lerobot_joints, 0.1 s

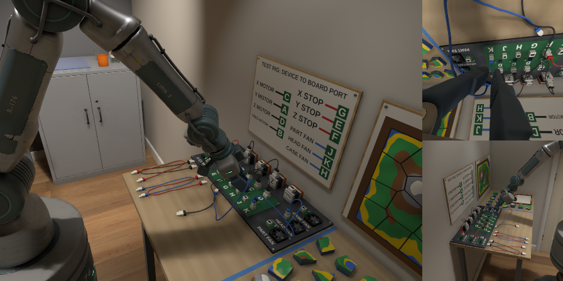R joints -13 21 120 21 7 -8, 598 141 124, 51 16 -84, -6 99 16, 9. Torso joints 159. Base. Camera 431 -500 628, 9 87 -49, 100 -8 5
{"j1.pos": -12.9, "j2.pos": 21.0, "j3.pos": 119.7, "j4.pos": 21.1, "j5.pos": 7.3, "j6.pos": -8.2, "grip.pos": 10, "t1.pos": 159.3, "forward.pos": 0.0, "left.pos": 0.0, "turn_left.pos": 0.0}

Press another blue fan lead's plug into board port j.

{"j1.pos": -13.7, "j2.pos": 24.1, "j3.pos": 115.8, "j4.pos": 23.1, "j5.pos": 12.5, "j6.pos": -21.5, "grip.pos": 0, "t1.pos": 159.3, "forward.pos": -0.1, "left.pos": 0.0, "turn_left.pos": 0.0}
